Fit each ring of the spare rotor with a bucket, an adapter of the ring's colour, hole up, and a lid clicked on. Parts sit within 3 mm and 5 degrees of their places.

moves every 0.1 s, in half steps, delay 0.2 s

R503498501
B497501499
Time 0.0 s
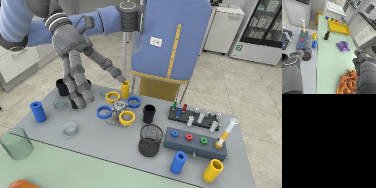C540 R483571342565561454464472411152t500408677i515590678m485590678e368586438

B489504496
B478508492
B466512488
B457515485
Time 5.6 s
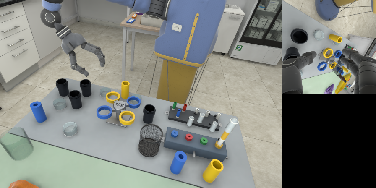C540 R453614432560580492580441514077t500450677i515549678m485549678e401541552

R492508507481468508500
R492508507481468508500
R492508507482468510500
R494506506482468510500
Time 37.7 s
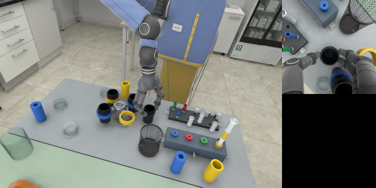C540 R524644398513597478415500447052t500462676i515537678m485538678e440523487

hold
R504494501
R503476501
R503454501
R500432500500504500500
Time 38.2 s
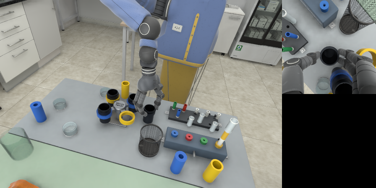C540 R524644398513597478415500447051t500463676i515536678m485537678e440522487

R494418495500512500500
R484418490500522500500
R477430486501532502500e509464514
R466448479503538501500e511472507
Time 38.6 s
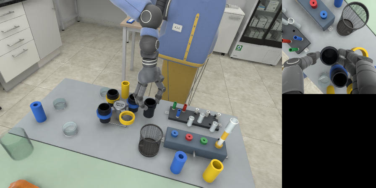C540 R523634397513597478414500449051t500463676i515536678m485537678e440516491

R456460472503538501500
R446478469501536502500
R441488466501538502500
R444496467501536502500
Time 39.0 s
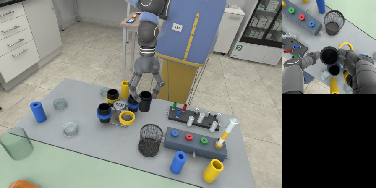C540 R517620393508597476404500471051t500463676i515536678m485537678e442510494

R449498470501534502500
R461502476501528502500
R474504483501520502500
R489504491499510503500
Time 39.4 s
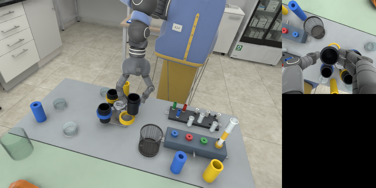C540 R504619386501597476400500498051t500463676i515536678m485537678e442511492

R497502497
R503500501
hold
hold
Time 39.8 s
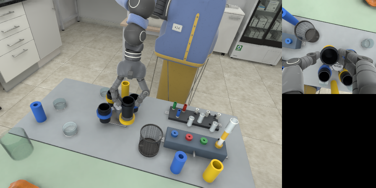C540 R498620383497597476401500510051t500463676i515536678m485537678e442512491

hold
R503500503
R503506503498500501500
R503516503
R503524501
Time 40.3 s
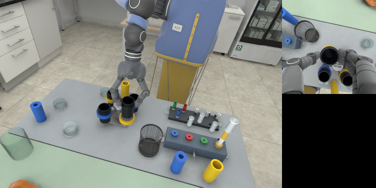C540 R499621383497597476400499510051t500463676i515536678m485537678e442512491

R503538501
R503548501e493528490
R503552501e494530487
R503548501e494530487
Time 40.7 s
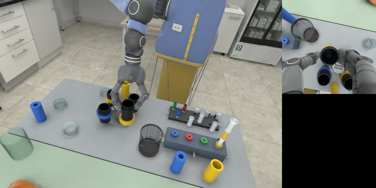C540 R499626383497597475400499510051t500463676i515536678m485537678e441516490

R505538503e493528490
R503526503e494522494
R503510501e497514497
Re497510499
